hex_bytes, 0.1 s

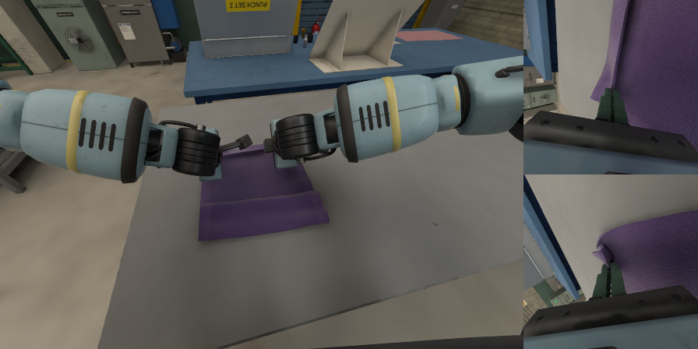R 41 354 421, -11 70 70, 11 71 -69, 4. L -127 354 384, -9 69 71, 9 72 -69, 2. Base. Head -3 48. Camera 379, 0 74 67, 100 0 0

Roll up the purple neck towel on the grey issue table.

7FE81B7EB800800800FA78008137F6800800800FF4800800800800800
